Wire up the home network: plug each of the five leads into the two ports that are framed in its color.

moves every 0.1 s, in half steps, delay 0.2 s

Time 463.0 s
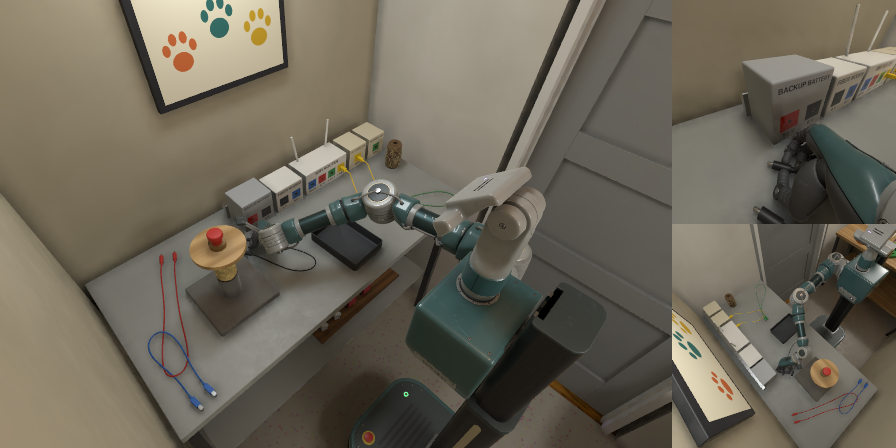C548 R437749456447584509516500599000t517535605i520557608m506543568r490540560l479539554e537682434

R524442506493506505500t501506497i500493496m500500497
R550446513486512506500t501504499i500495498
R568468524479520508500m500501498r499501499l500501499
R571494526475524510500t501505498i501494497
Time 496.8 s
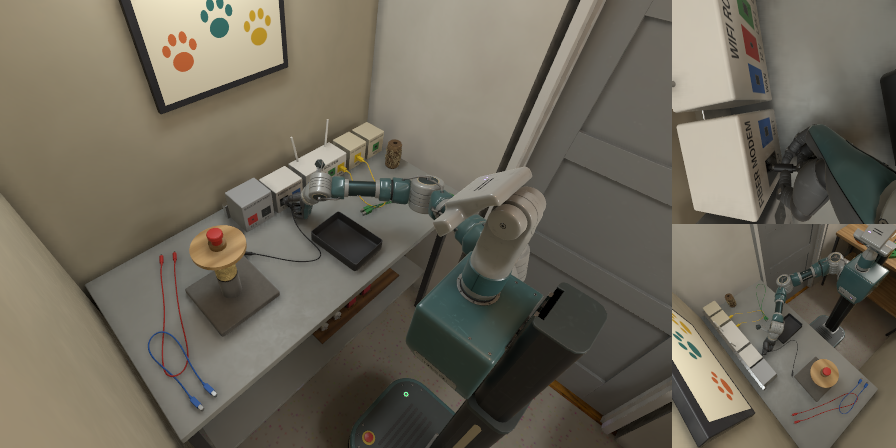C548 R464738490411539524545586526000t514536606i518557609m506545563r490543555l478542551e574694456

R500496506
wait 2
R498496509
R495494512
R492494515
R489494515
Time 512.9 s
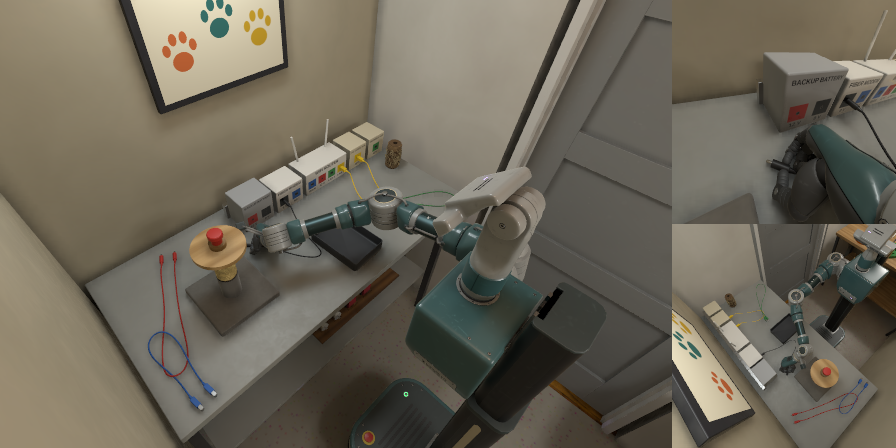C548 R438749450453588500500500600000t518535605i519557607m506544572r490540564l479540557e542691437

Rm500500497r500500497l500500498
Rt501505498i501495498m500500497r500500497l500501498
R501500499t501504498l500500499
Rt500501499i500498499m500500501r500500501
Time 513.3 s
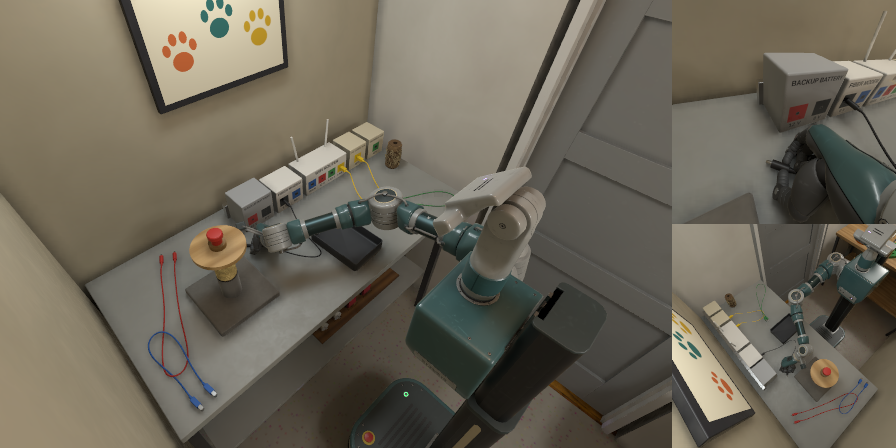C548 R438749450453588500500500600001t518535606i519557607m507544568r490540561l479540555e542691437

Rt500499500i500501500l500500501
Rt500498500i500502500l500500501
Rt500498500i500502500
Rt500497500i500503500
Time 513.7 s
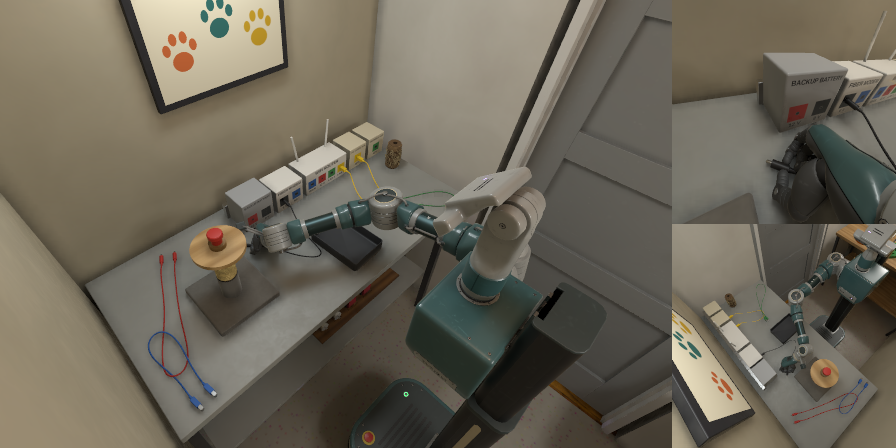C548 R438749450453588500500500600002t518534606i519558607m507544569r490540561l478540554e542691437

Rt500496500i499504500
Rt500496500i499504500
Rt500497500i499504500
Ri499503501
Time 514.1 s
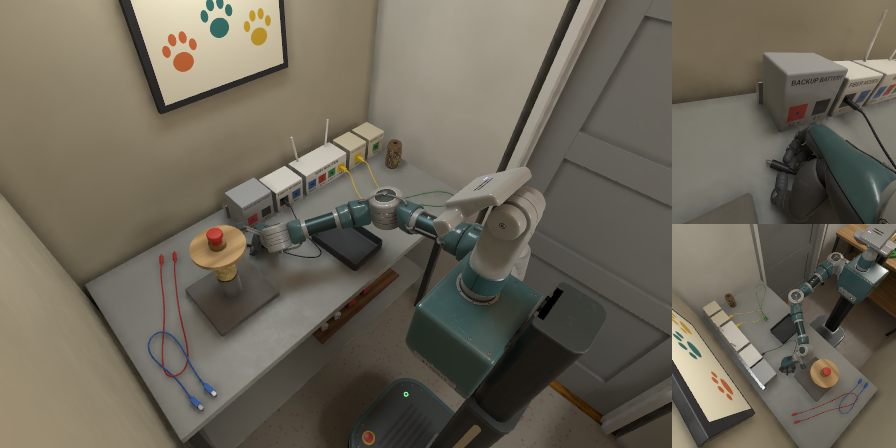C548 R439749450453588500500500600006t518531605i519560607m507544569r490540561l478540555e542691437

Rt500501500
R500502497t500501501i500501501m500500505r500500504l501499505
R500506497t500504499i500497499m500500503r500500503l501499503
Rt500508498i501493498m500500499r500501499l501500500
Rt501511496i502489496r500500497
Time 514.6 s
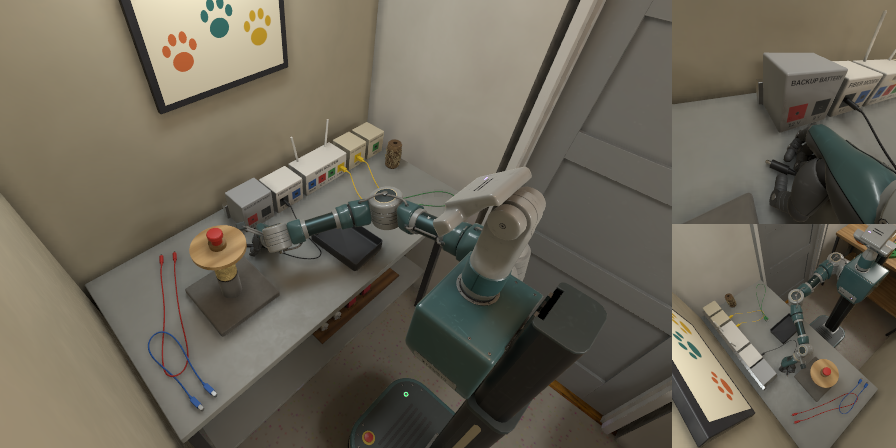C548 R439749450453588500500500600009t518529606i518563607m507544570r490540562l479540556e542691437

Rt501510497m500500497r500500497l501500497
R501502499i501493498m500500497r500500497l500500498
Rt500508497i501492497m500500497l500500498
Rt500508497m500500497r500500497l500500498
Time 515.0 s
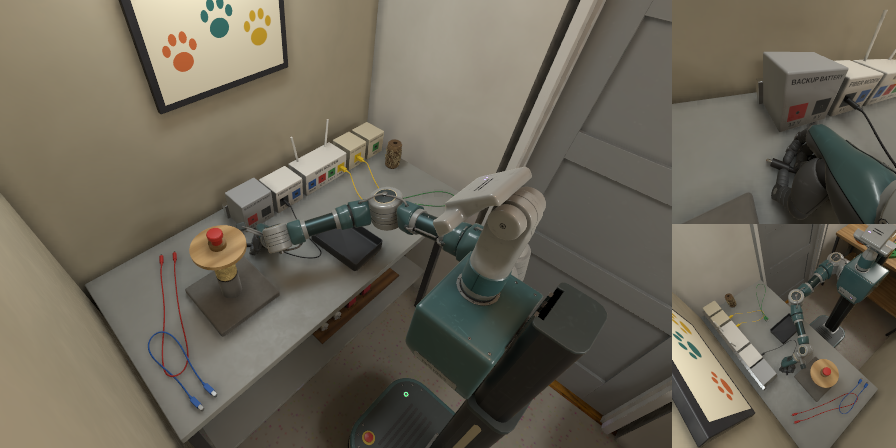C548 R438750450453588500500500600001t518535604i519558605m507544569r490540562l479539556e542692437

R501500499t501509496i502491496m500500497r500501497l500501498
R501476499
R503452500496504502500
R504446501486512506500t500506498i500493497m500501498r499501499l500501499
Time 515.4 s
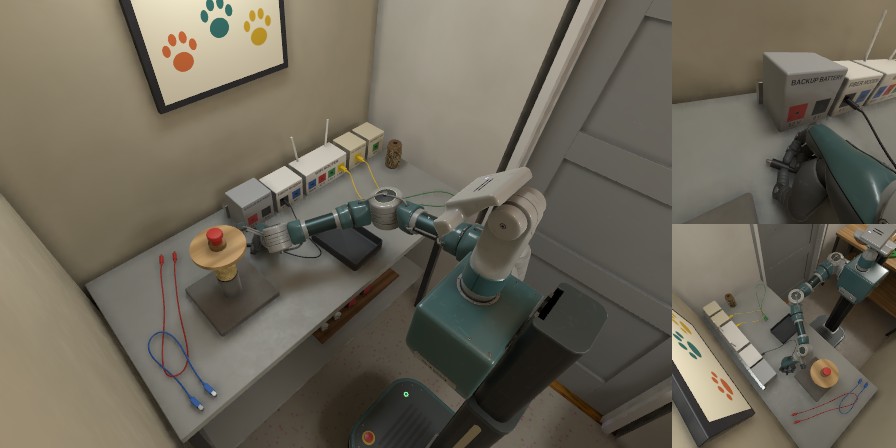C548 R439749450453588500500500600000t518536605i519558606m507544565r491540558l479540553e542691437

R509462502478520510500t500503499i500496498r499501499
R509486505474526511500l500501499
R510508507475526513500r500501499l500501499
R512520508475526513500
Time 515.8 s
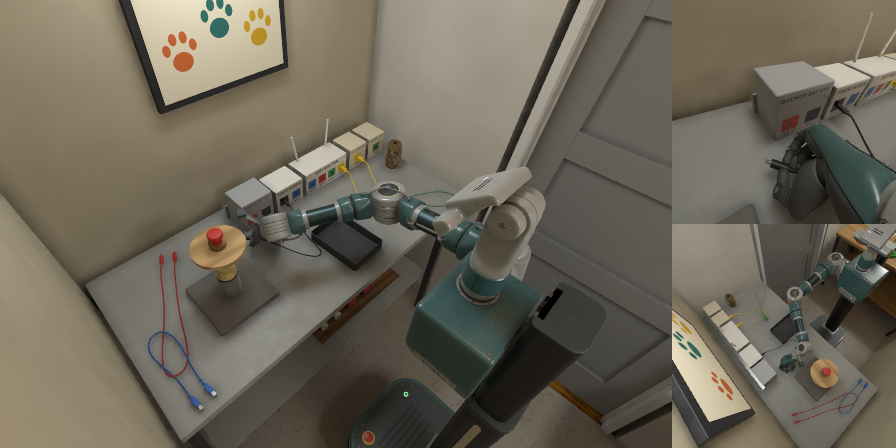C548 R439740451450586496508509599000t518535605i519557607m507545563r490542557l478541552e543688440

R515516513474526514500
R519504520472524513500
R527492527472524513500
R534474537471522511500
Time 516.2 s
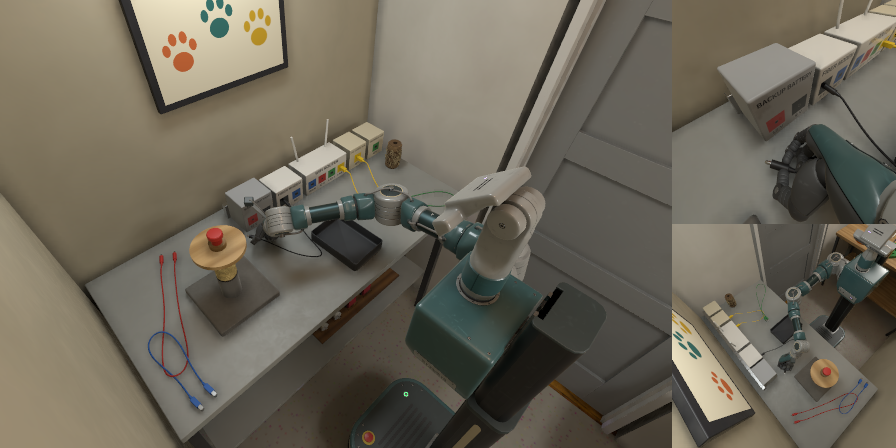C548 R441743453440580491525530592001t518535606i519557607m507545563r490542556l478542551e546691441

R540458545469520510500
R540450545469520510500t501505498i501494498r500501500
R537456536471520511500i500495498
R529466524471520514500
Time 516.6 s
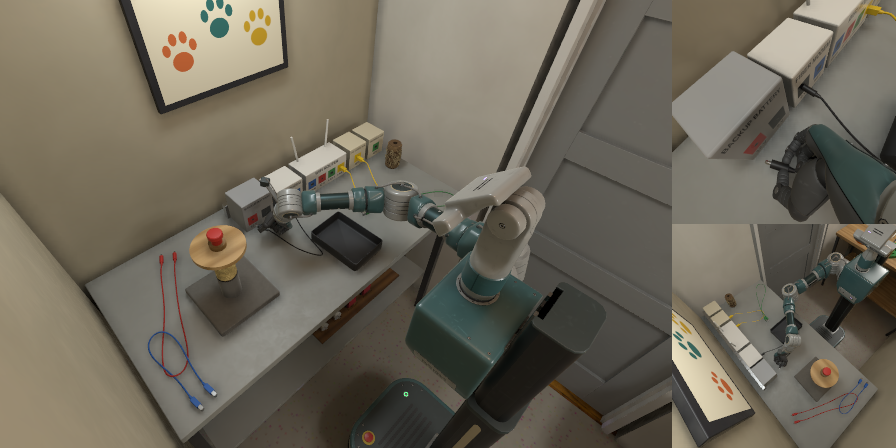C548 R448738461432571485536551578001t518535606i519557607m507545563r490542556l478542551e554692447

R526478513472520515500
R520490502474522517500
R517500496475524518500
R511516494477524520500
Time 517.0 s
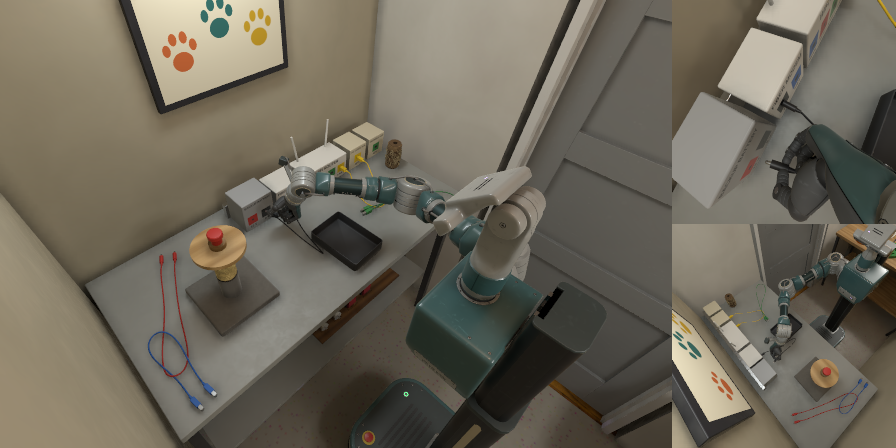C548 R454730467422560482541570559001t518535606i518557607m507545563r490543556l478542551e563692452

R507530498480522519500
R500544503487514515500
R495546506492508509500
R496532502
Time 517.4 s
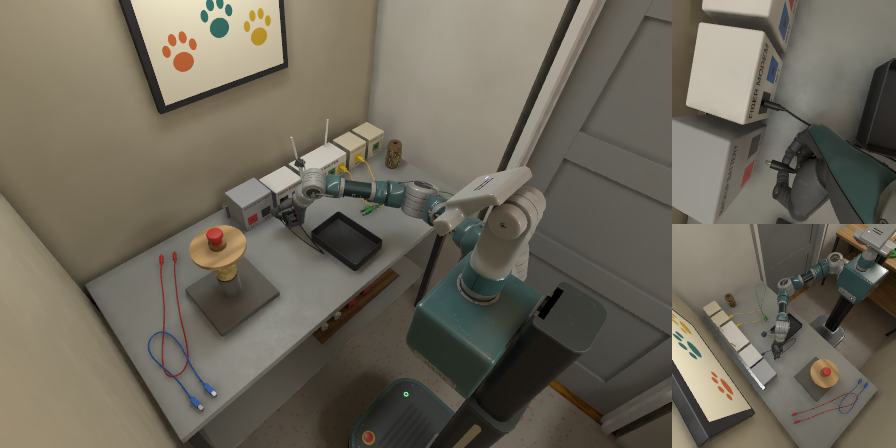C548 R457732467413548487539582541001t518535606i518557607m507545563r490543556l478542551e569698453

hold
hold
hold
hold
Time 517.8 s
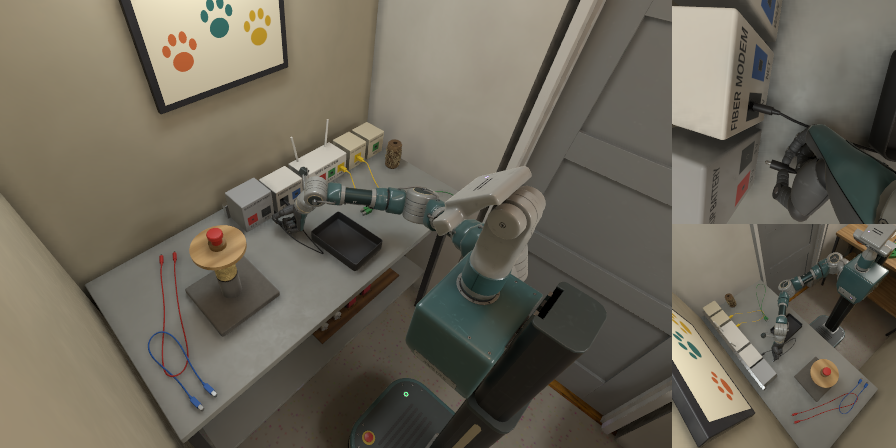C548 R456739468410542489536587534001t518535606i518557607m507545563r490543556l478542551e570702452

hold
R499498499
hold
R500496497
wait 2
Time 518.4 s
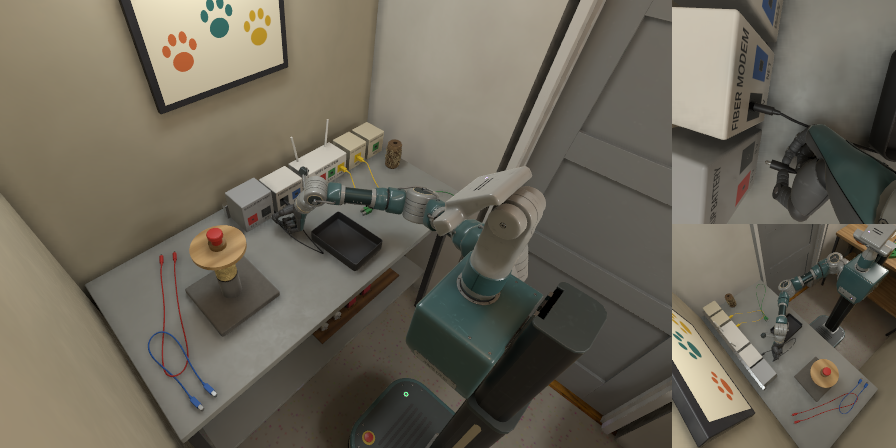C548 R456739468410542489536586535001t518535606i518557607m507545563r490543556l478542551e570702452

hold
R492498506499500499500
R485496513497500497500
R482496516496498496500
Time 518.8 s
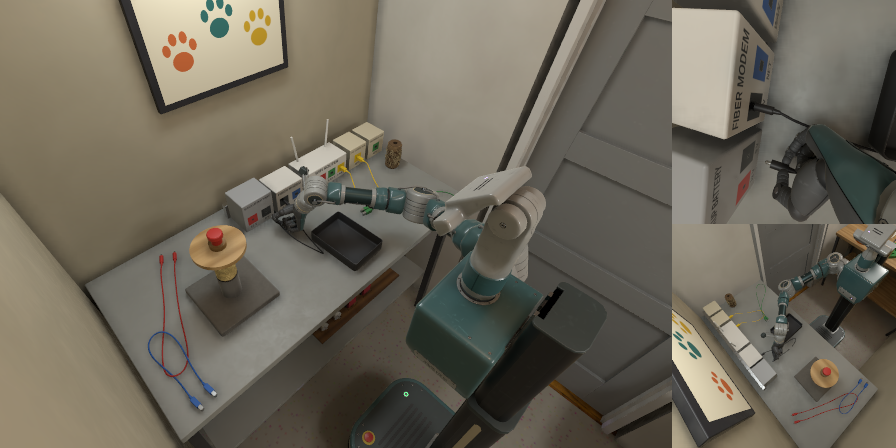C548 R456739468410542489536586535001t518535606i518557607m507545563r490543556l478542551e570702452

R484496515
R488496511499498499500
R492498506
R494498503
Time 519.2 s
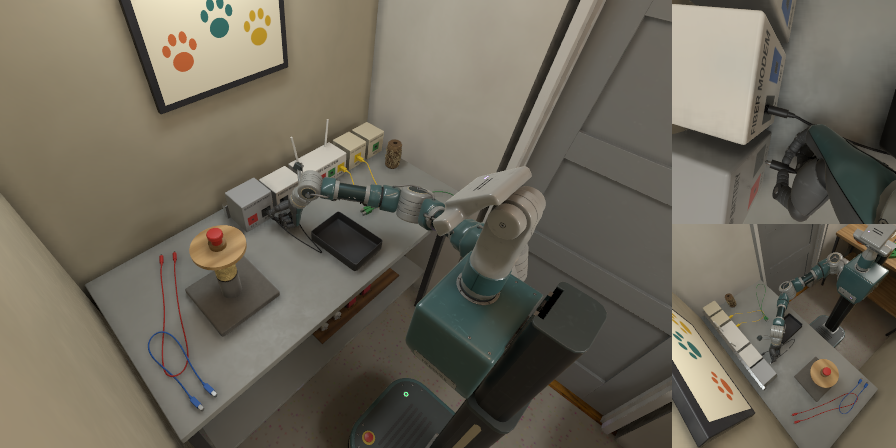C548 R452738472411544487538587533001t518535606i518557607m507545563r490543556l478542551e565700451

R494498503
R494498503
R496500502
Rt501506498i501495498
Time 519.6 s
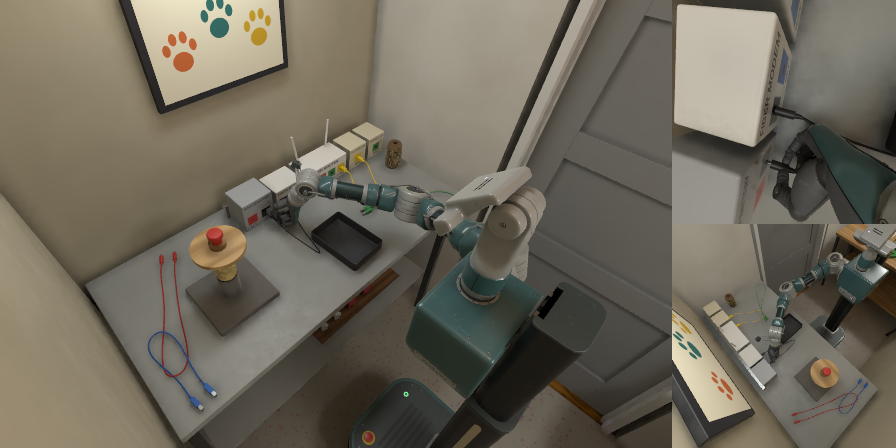C548 R451738474411544487538587533001t518535606i518557607m507545563r490543556l478542551e563699450

R499498501t501507497i501493497
Rt501508496i501492496
Rt502509496i502491495
Rt502510495i502490494
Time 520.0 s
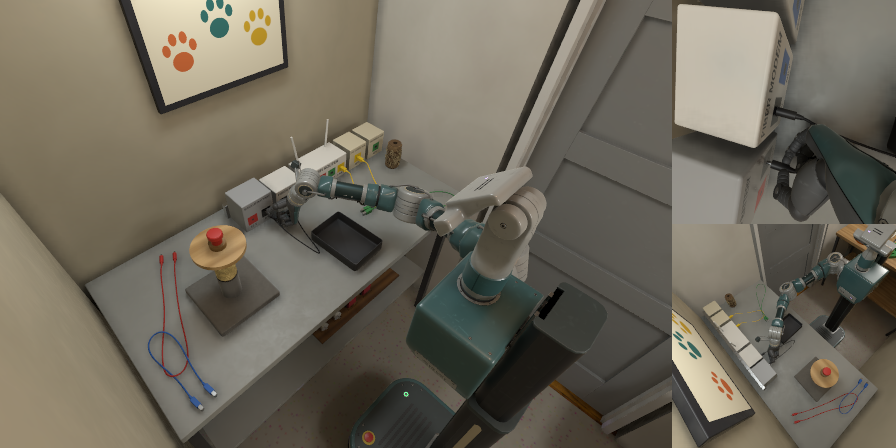C548 R451739474411544487538587533001t517535606i518557608m507545563r490543556l478542551e562699450

Rt502513493i503487492
R496498502t503517491i504484490
R495498506t503518490i504483489
R493496507
R493494507
hold
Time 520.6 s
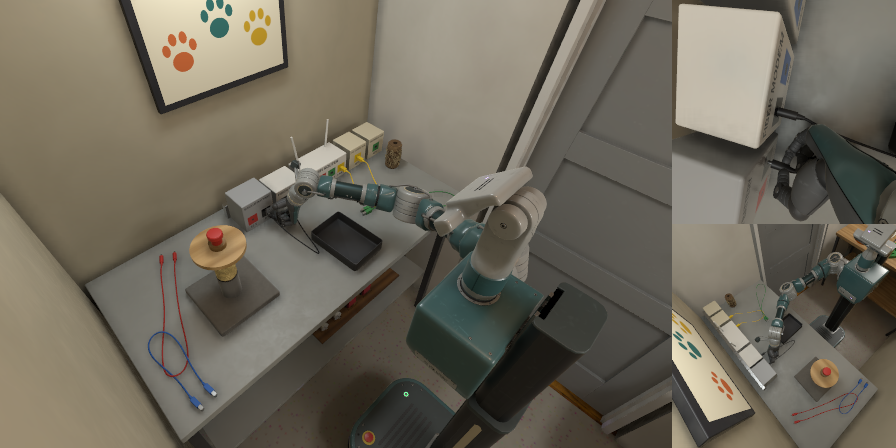C548 R450739474411544487538587533000t517536606i518557608m507545563r490543556l478542551e562699450

R496496504
hold
hold
hold
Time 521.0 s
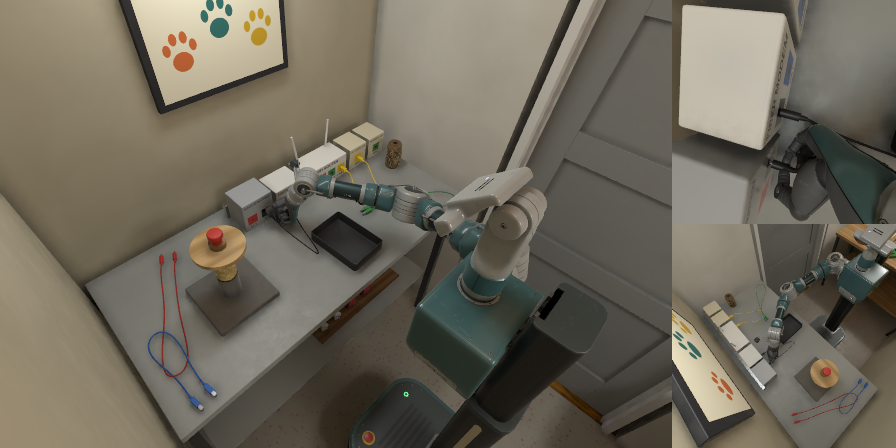C548 R450738475411544487538587532000t517536605i518558608m507545563r490543556l478542551e561699449

hold
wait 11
R499496501
R496496504
R495496506
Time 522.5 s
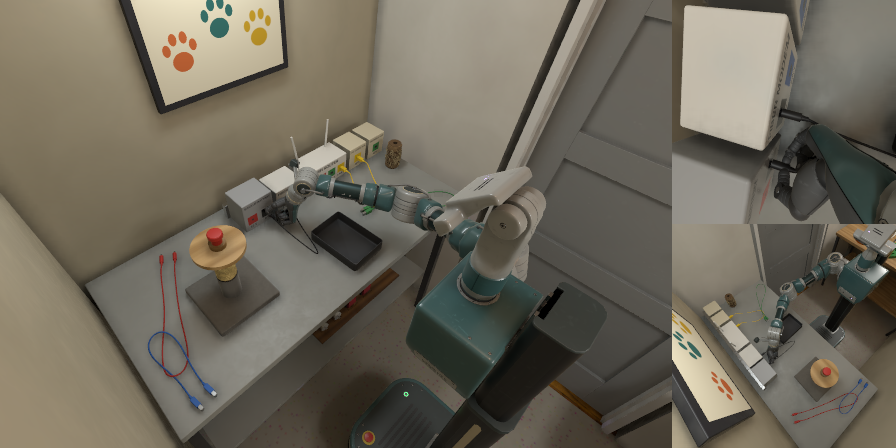C548 R449738475411544487538587533000t517536606i518557608m507545563r490543556l478542551e561699449

R493496507
hold
hold
hold
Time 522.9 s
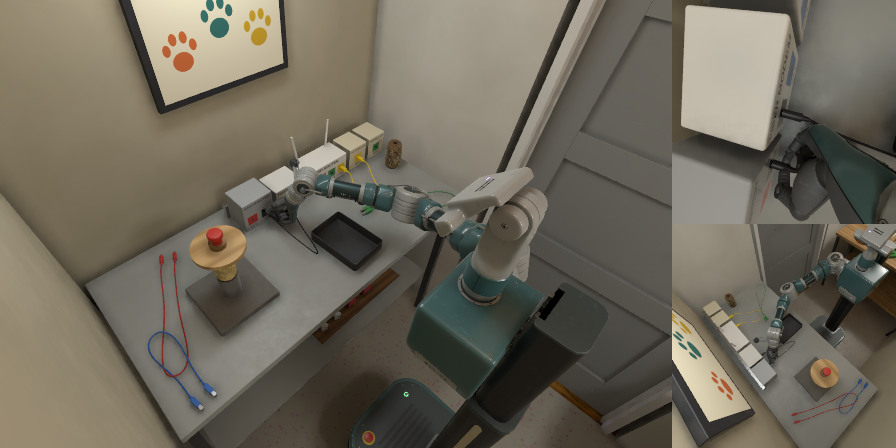C548 R449738476411544487538587533000t516537605i518558608m507545563r490543556l478542551e560698449

R493496507
R490496508
R489496509
R488496511
hold
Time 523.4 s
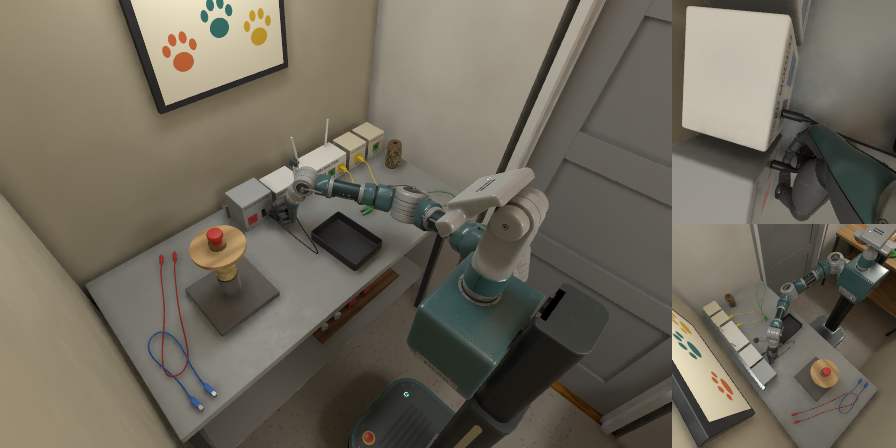C548 R449738476411544487538586532000t515537605i518558608m507545563r490543556l478542551e560698449

hold
hold
R496496504
R500496500
R504496496
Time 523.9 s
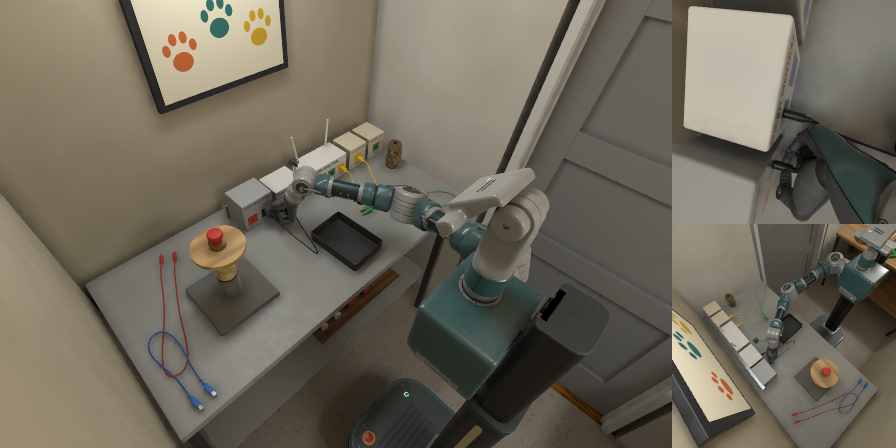C548 R449738476411544487538586532000t514537605i518558608m507545563r490543556l478542551e559698448

R505496491
R508496488
R509496487t504516491i504484490
R511496488t503517490i504483489
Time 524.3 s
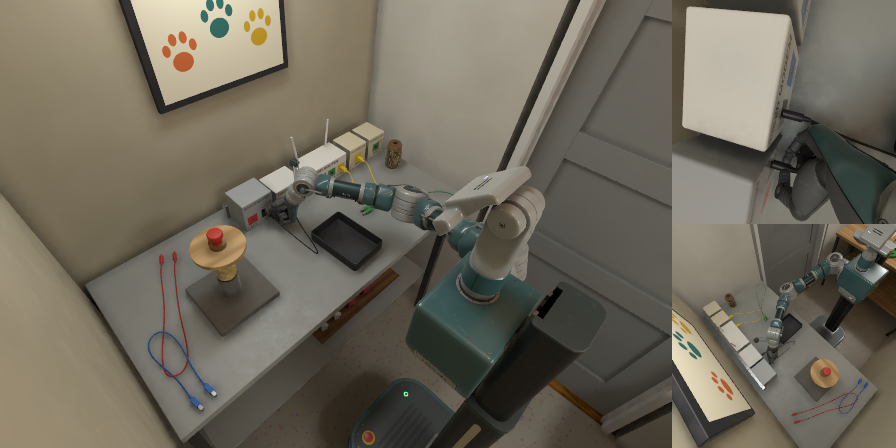C548 R449738476411544487538587533000t516537605i518558608m507545563r490543556l478542551e561698449

R511498488t503518489i504482488
R509498490
Ri504481487
hold
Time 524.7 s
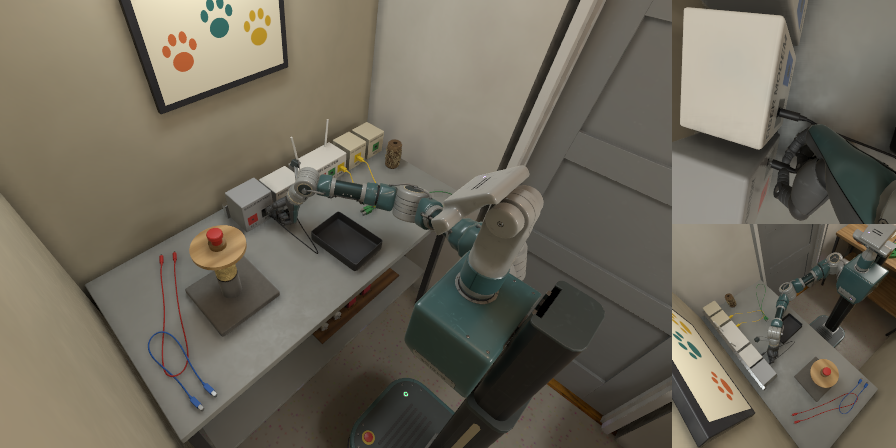C548 R450738475411544487538587533000t517537606i518557609m507545563r490543556l478542551e562699450

hold
Rt503516491i504483489
R500500497t502512494i502487492r500500499
Rt502509496i502490494m500501499
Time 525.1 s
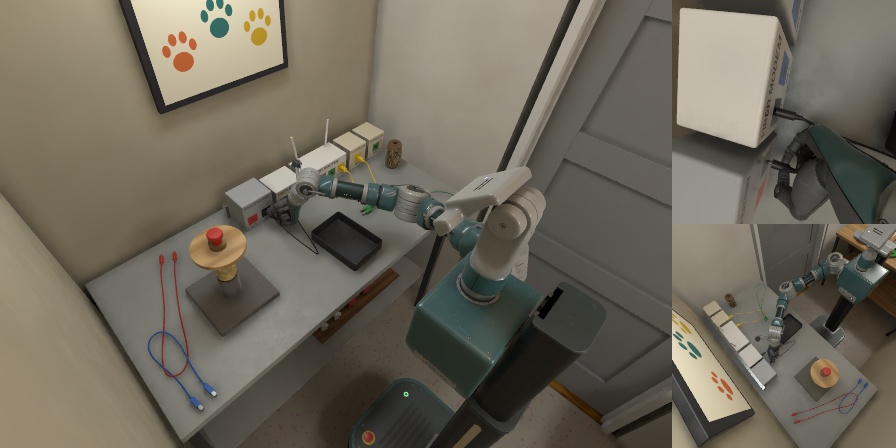C548 R451738474411544487538587533000t517537606i519557609m507545563r490543556l478542551e563699450

R504500493
R507496490t502511494i499488493
R511500488t502509495i501490494m500500501
R509500487
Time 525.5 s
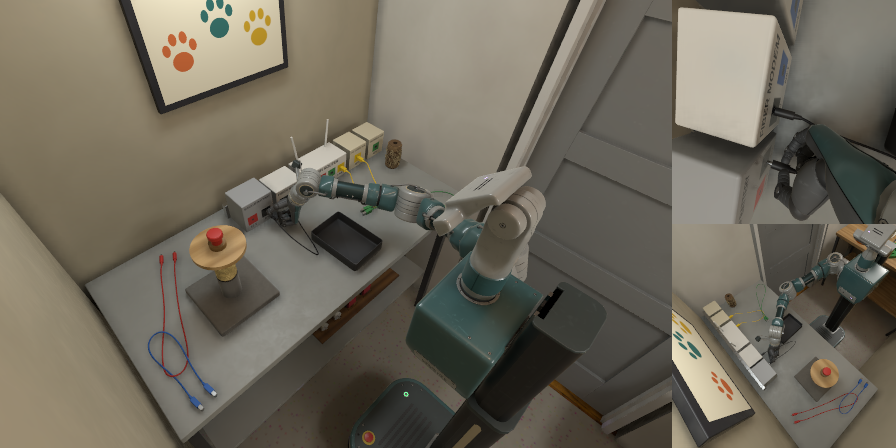C548 R451738474411544487538587533000t516536606i519557609m507546562r490543555l478542551e564699450

R507500490
R503498494
hold
hold
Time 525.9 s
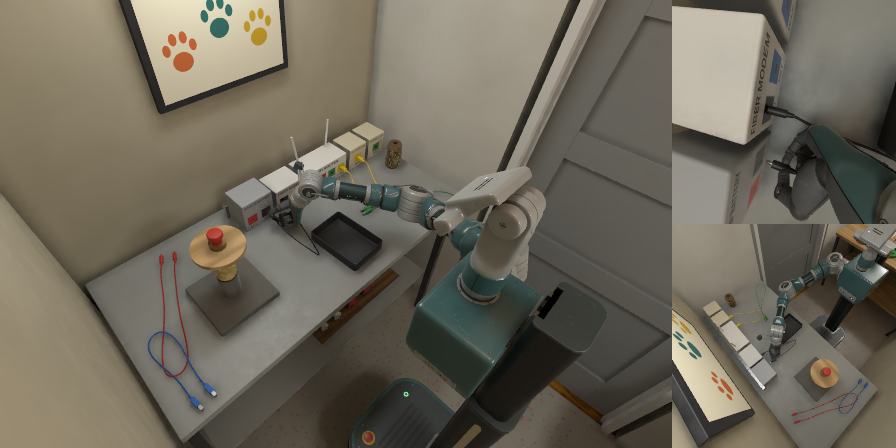C548 R453738472411544487538587533000t516536606i518557609m507546563r490543555l478542551e566700451

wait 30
R497500500
R492500503
R490498505
R492498503
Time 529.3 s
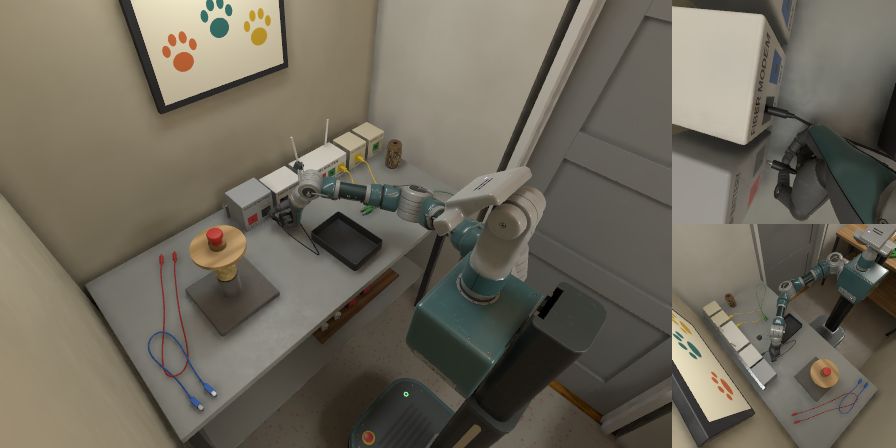C548 R453738472411544487538587533000t516536606i518557609m507546563r490543555l478542551e565700451

R494498503
R496498502
R496498502
R496498502
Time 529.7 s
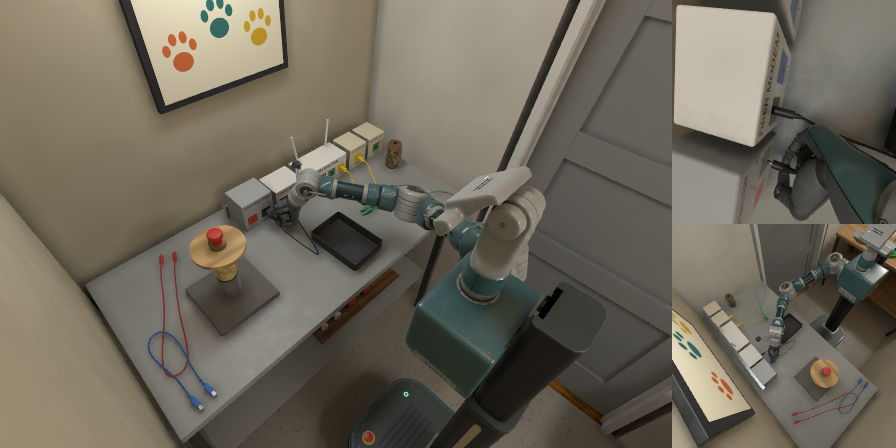C548 R451738474411544487538587533000t516536606i518557609m507546563r490543555l478542551e563699450

R496498502501500501500
Rt502510495
Rt503512494i503488493
Rt503514493i503486491
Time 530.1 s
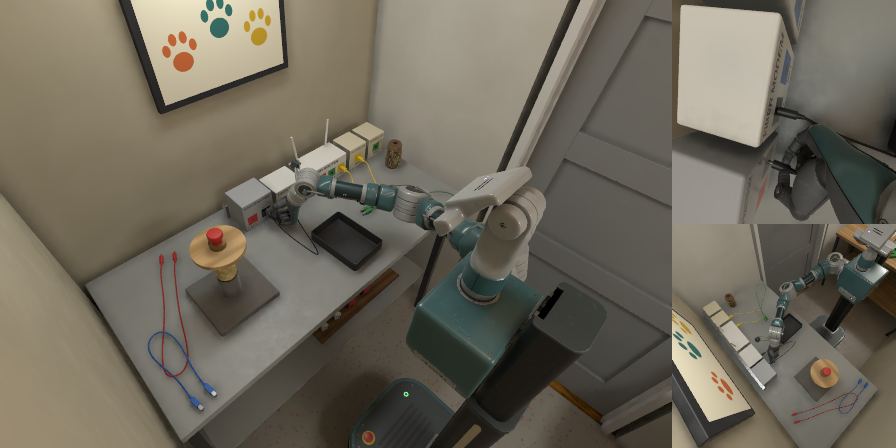C548 R450738474411544487538587533000t516536606i518557609m507546563r490543555l478542551e562699450

Rt503515492i501484490
Rt503516491i497482488
Rt505517489i502480486
Rt504515492i502483489
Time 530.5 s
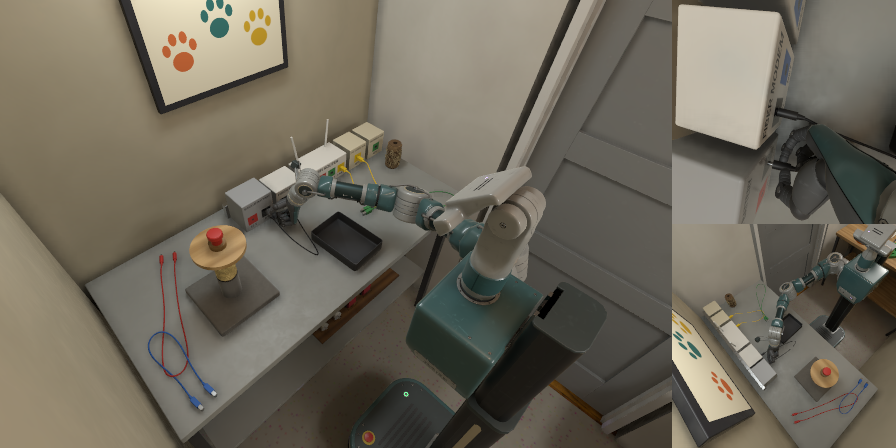C548 R450738474411544487538587533000t515537606i521558610m507546563r490543555l478542551e562699450

Rt504510495i502487492m500500499
R500498500t504509495i502489493
R499496504t504510494i502487492
R496496507
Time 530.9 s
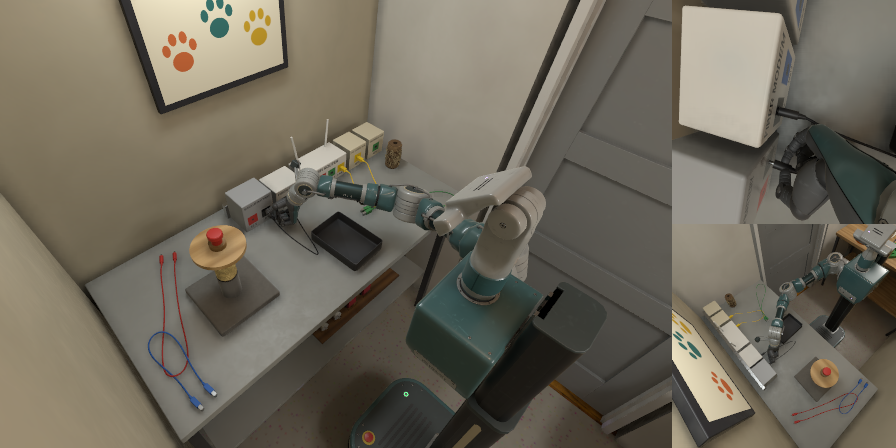C548 R450738474411543487537587533000t515537606i519558609m507546563r490543555l478542551e562699450

R493496507t504512493i502486491m500500501
R492496506t504514492i502484489
R492496506t504516491i503482488
R490496508t505518489i505481487
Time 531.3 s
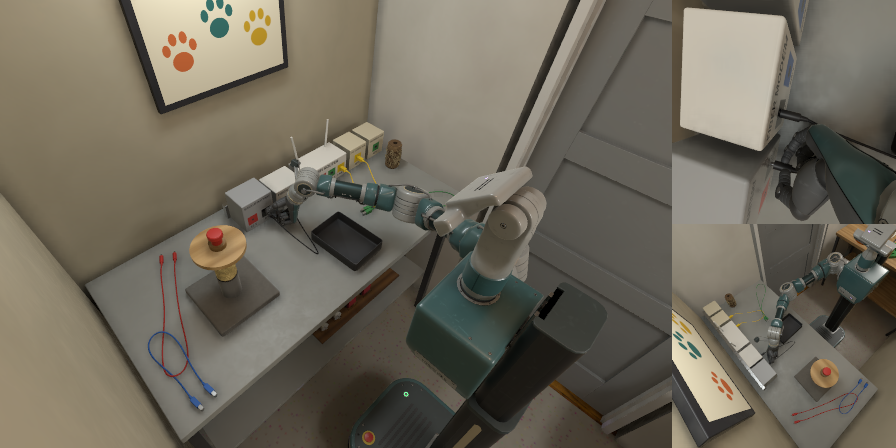C548 R450738475411544487538587533000t515537606i519558609m507546562r490543555l478542551e561699449

R489496509t505519488i504480486
R492496509
R492496509
R488496511
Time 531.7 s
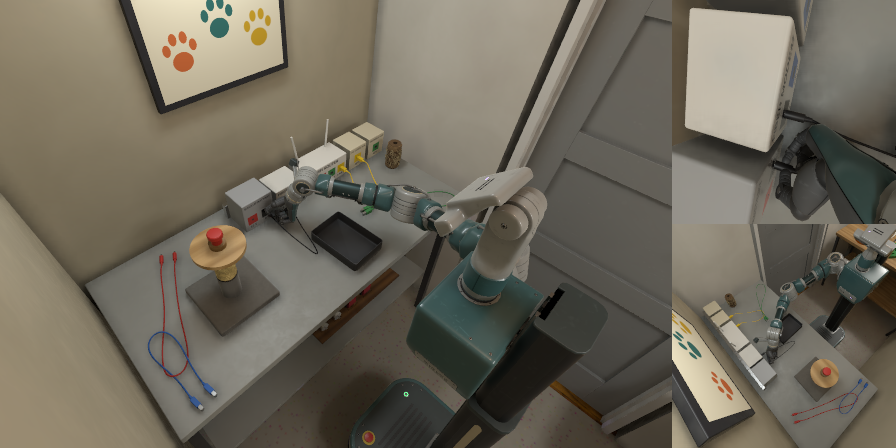C548 R449738476411544487538587533000t515537606i518558609m507546563r490543555l478542551e560698449

R486496512
R500500497500500500500
R503498497
R500498497
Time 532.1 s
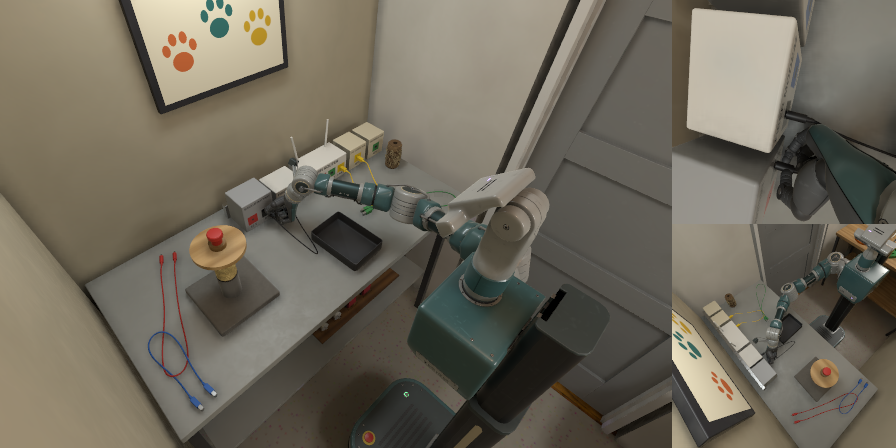C548 R449738477411544487538587533000t513537605i518558609m507546563r490543555l478542551e558698448

hold
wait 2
R500498497
hold
hold
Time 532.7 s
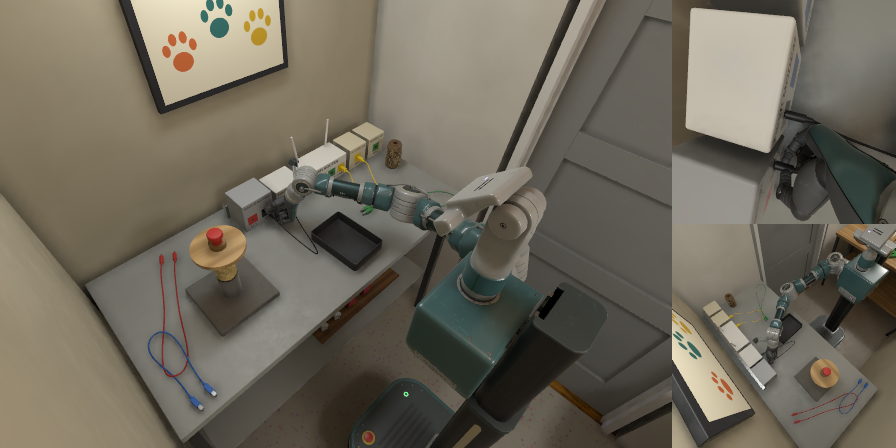C548 R449738477411544487538587533000t514537605i519558609m507546563r490543555l478542551e560698449

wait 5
Rt505516491i503483489
Rt502506497i501493496
R500496497t500499500i500501500
R500496497501500501500
Rt500498500i500502500
Rt500497501i500502500
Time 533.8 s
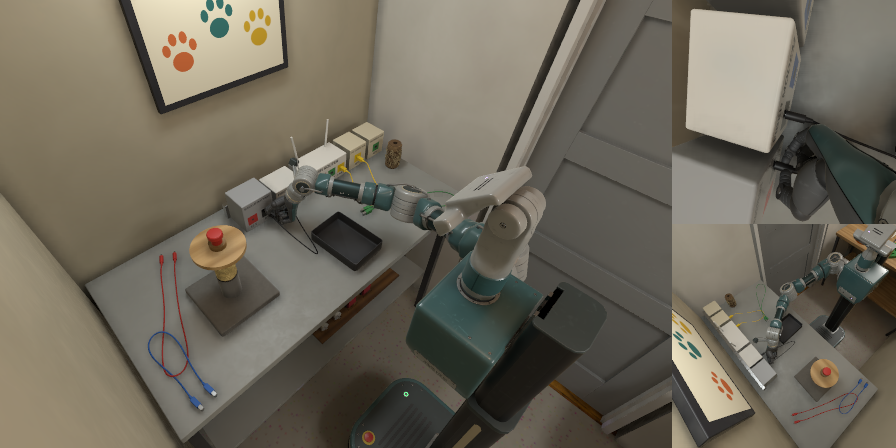C548 R449738477411544487538587533001t514536606i519559609m507546563r490543555l478542551e560698449

Rt500494501i499505499m500500501r500499501l500500501
Rt501491501i499509498m500499505r500498504l500498504
Rt502494501i499506498m500498507r500497505l500499503
Rt502497500m500498508r500499506l500499504
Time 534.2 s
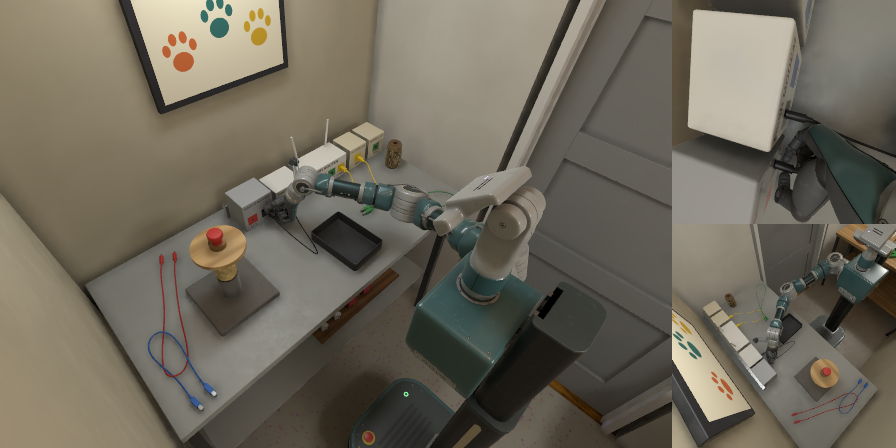C548 R449738477411543487537587533007t514532606i518563609m507546563r490542556l478542551e560698449

Rt502499500i500499500m500500506r500499504
Rm500500504l501498504
Rr500500502
Rr500500502l501499503
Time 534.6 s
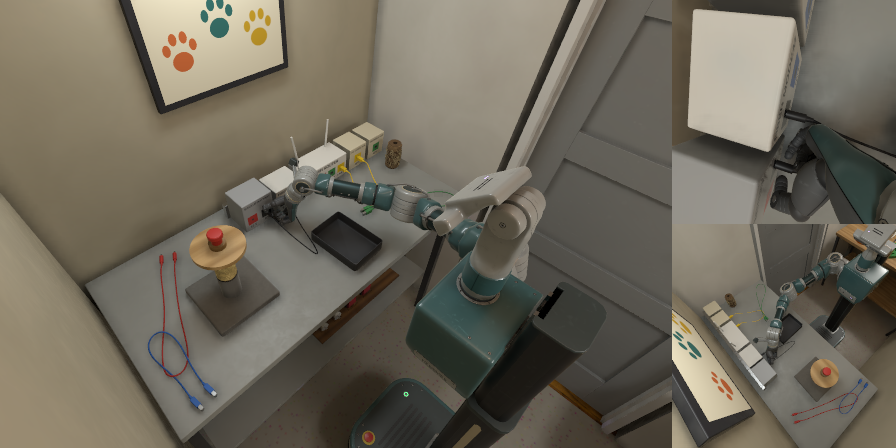C548 R449738477411543487537587533013t516527607i517568607m507543572r490540562l478541555e560698449

R504498498r500500502
R521492500r500500502
R541480502l500500501
R552456502m500500501
R552432499503498500500
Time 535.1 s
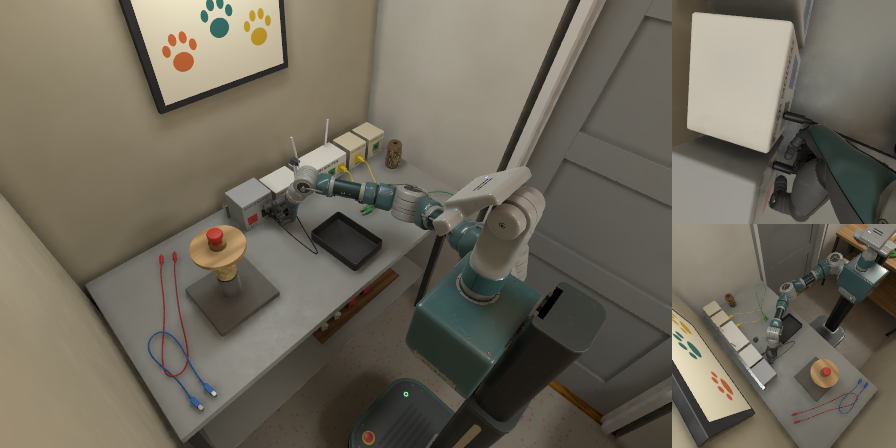C548 R450737477411544487538587533013t517527607i518567608m507544574r490540565l479539559e562698450

R539412492501498501500i499501500
R523402486500496503500
R508398483499494504500
R502396480499492504500
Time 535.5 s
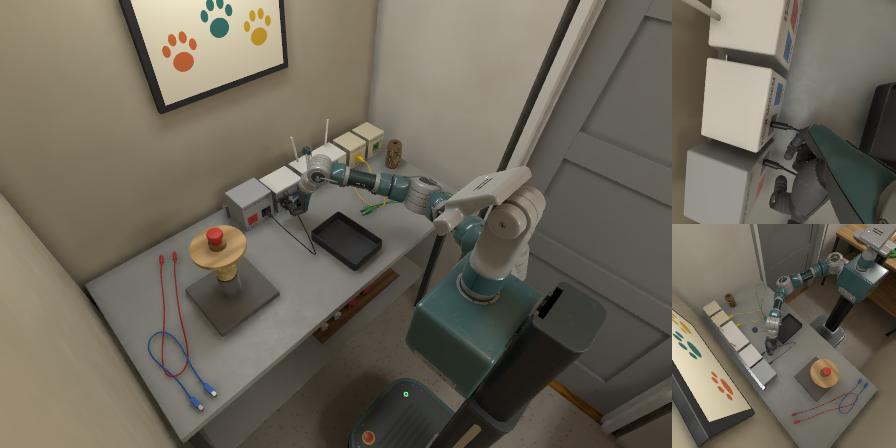C548 R460725477411543487537587534013t517527607i518567608m507543574r490540566l479539560e572694456

R502396480499492504500
R502398480497492506500
R501398482497492506500
R498398482497492506500
